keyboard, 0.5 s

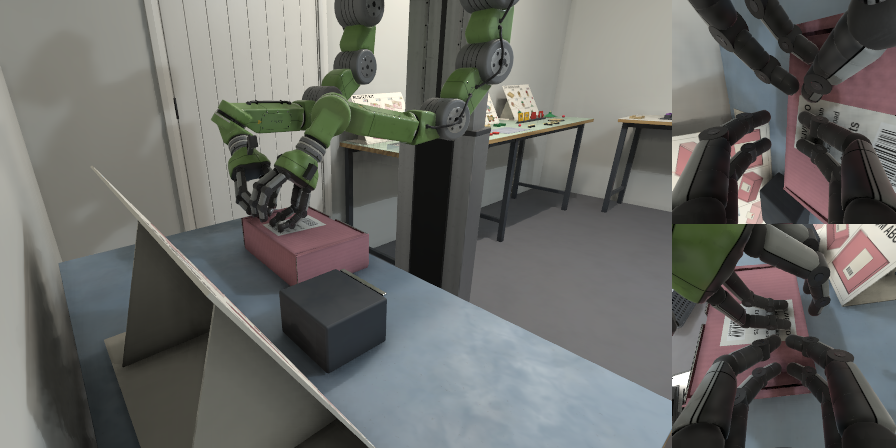R -164 268 797, 36 70 -61, -86 0 -51, 4, tips 18 -10 147, 18 10 146, -18 10 146, -18 -11 147. L -140 267 726, -52 77 -38, 62 64 45, 30, tips 19 23 146, 18 -23 146, -18 -23 147, -18 23 147. Base. Camera 1169, -1 36 93, 100 2 0

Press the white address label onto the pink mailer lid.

R> a1 L> d16 f7 w12 z2 thumb 0 2 1 ring 0 1 0
